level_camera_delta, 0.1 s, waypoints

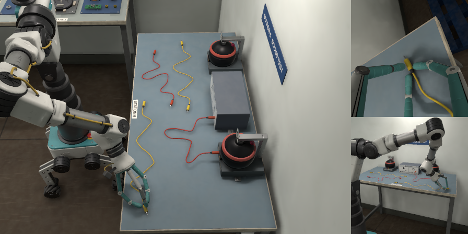R -114 1113 518, 43 71 -56, -44 71 56, 19, tips 0 -17 199, 15 6 199, -14 6 199. Base. Camera 1128, 0 77 63, 100 0 0

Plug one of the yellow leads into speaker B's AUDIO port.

R500503499500500500502t500500500i500504501m500504501 B500501500
